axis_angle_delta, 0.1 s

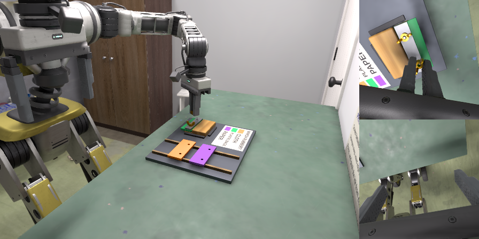R 346 -207 244, 0 0 -100, 0 -100 0, 110. L 374 260 65, 0 0 -100, -84 54 0, 11. Base. Camera 723 -470 397, -44 80 -41, 87 49 0

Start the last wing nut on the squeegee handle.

left position: 0.2 0.1 0.0; rotation: 0.03 0.07 -1.00 0.2; gripper: 0.0
base: 0.0 0.0 0.0
